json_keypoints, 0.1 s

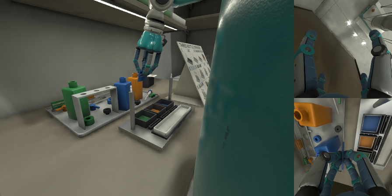R 351 -447 155, 26 1 -97, -64 75 -16, 3, tips 0 -9 123, 8 0 123, 0 8 123, -9 0 122. L 358 397 277, 0 0 -100, 0 -100 0, 126, tips 0 73 123, 73 0 123, 0 -73 123, -73 0 123. Base. Head -60 20. Camera 123 -80 218, 47 -81 -35, -86 -51 0
{"right": {"points": [320.5, -448.1, 271.2, 358.7, -455.8, 157.1, 343.9, -438.3, 153.3], "thumb": [0.0, -8.6, 122.9], "index": [8.4, 0.0, 123.2], "middle": [0.0, 8.1, 123.1], "ring": [-9.3, 0.0, 121.8]}, "left": {"points": [357.9, 397.5, 397.2, 357.7, 324.4, 277.2, 357.7, 470.5, 277.2], "thumb": [0.0, 72.7, 123.1], "index": [72.8, 0.0, 123.1], "middle": [0.0, -72.8, 123.1], "ring": [-72.8, 0.0, 123.1]}, "base": [0.0, 0.0, 0.000], "head": [-1.039, 0.357]}

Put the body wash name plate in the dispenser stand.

{"right": {"points": [290.0, -469.0, 250.1, 316.9, -472.3, 132.7, 304.0, -457.1, 131.0], "thumb": [0.0, 3.2, 116.2], "index": [-9.1, 0.0, 112.6], "middle": [2.0, -8.8, 112.2], "ring": [3.1, 0.0, 114.3]}, "left": {"points": [358.1, 397.5, 397.1, 358.0, 324.4, 277.1, 358.0, 470.5, 277.1]}, "base": [-0.1, 0.0, 0.000]}
